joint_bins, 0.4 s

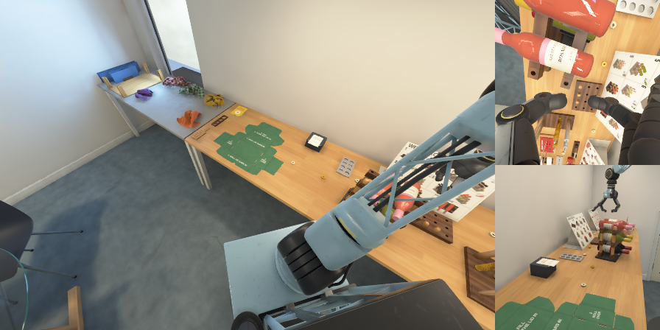R joints 75 31 -5 93 3 56 -38, 189 -690 323, 0 -1 -100, 72 -69 0, 34, tips 0 -30 158, 30 124 157, 0 28 160, -30 124 157. Torso joints 577. Base. Camera 14 186 922, 61 -14 -78, -23 -97 0

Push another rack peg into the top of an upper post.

138 160 120 90 137 136 140 57 128 128 128 128 128 128 128 128 128 128 128 128 128 128 128 128
